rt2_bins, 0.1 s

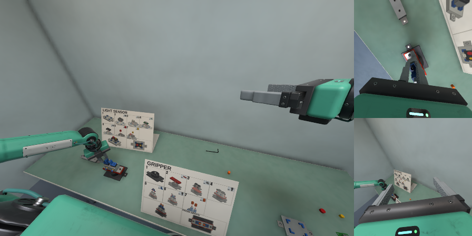R 436 -102 1507, 64 70 -32, 71 -69 -11, 110. L 396 549 991, 0 0 -100, 80 -60 0, 18. Base. Head 15 40. Camera 137 24 1637, 74 20 -64, 26 -96 0

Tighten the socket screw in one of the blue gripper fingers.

0 128 128 128 128 128 128 0 127 128 128 128 128 148 200 128 128 128 128 128
